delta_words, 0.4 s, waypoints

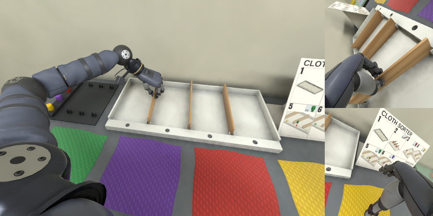R 461 331 194, 0 100 0, 53 0 85, 96, tips 15 -12 123, 21 106 124, 4 106 125, -13 107 122, -28 104 102. L -35 459 529, 7 98 17, -98 3 20, 0, tips 15 -40 123, 23 -54 125, 6 -54 124, -10 -43 56, -22 -42 51. Base. Head 32 46. Camera 520, 0 72 70, 100 0 0

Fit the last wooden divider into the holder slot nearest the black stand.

R away 1 L down 10 away 1 tipaway 0t503462477i495523488m498519488r500501500l501501501 B500500500 E499500
